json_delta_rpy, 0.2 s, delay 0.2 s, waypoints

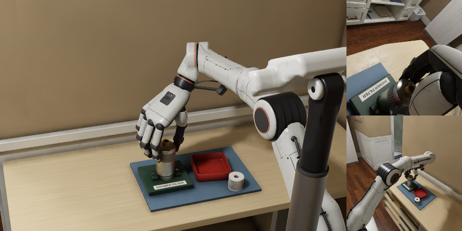R 624 259 121, 1 1 -100, -52 85 0, 49, tips 23 32 176, 30 103 178, 6 102 178, -18 99 173, -39 102 155. Base. Camera -756 547 1095, 84 -19 -52, -20 -98 3

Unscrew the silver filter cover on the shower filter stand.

{"arm": {"position": {"x": -0.1, "y": 0.4, "z": 0.7}, "rotation": {"roll": -0.6, "pitch": 1.2, "yaw": 12.5}, "grip": 0.25, "thumb": {"thumb_x": 0.6, "thumb_y": 23.8, "thumb_z": -5.9}, "index": {"index_x": -1.3, "index_y": -15.0, "index_z": -3.0}, "middle": {"middle_x": 0.3, "middle_y": -5.7, "middle_z": -1.5}, "ring": {"ring_x": 0.0, "ring_y": -0.1, "ring_z": 0.0}, "little": {"little_x": 0.8, "little_y": 0.4, "little_z": 0.0}}, "base": {"forward": -0.3, "left": -0.6, "turn_left": 0.0}}
